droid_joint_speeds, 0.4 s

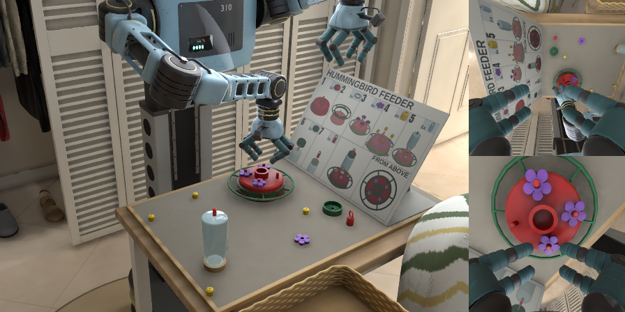R joints 76 3 -107 105 -109 77 70, 287 67 72, 0 0 -100, -81 -58 0, 32, tips 19 -24 109, 19 24 109, -19 25 109, -19 -25 109. L joints 119 42 -98 101 -66 98 -31, 446 157 378, 0 0 -100, 0 -100 0, 45, tips 19 31 115, 19 -31 115, -19 -31 115, -19 31 115. Torso joints 728. Base. Camera 1225 -672 711, -73 50 -46, 55 83 1

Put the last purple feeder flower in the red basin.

[0.08, 0.23, 0.15, -0.34, 0.18, 0.00, -0.28, 0.71, 0.000, 0.000, 0.000, 0.000, 0.000, 0.000, 0.000, 0.000, 0.000, 0.000, 0.000, 0.000, 0.00, 0.00, 0.00, 0.00, 0.00, 0.00, 0.00, 0.59, 0.000, 0.000, 0.000, 0.000, 0.000, 0.000, 0.000, 0.000, 0.000, 0.000, 0.000, 0.000, 0.000, 0.000, 0.000, 0.000]
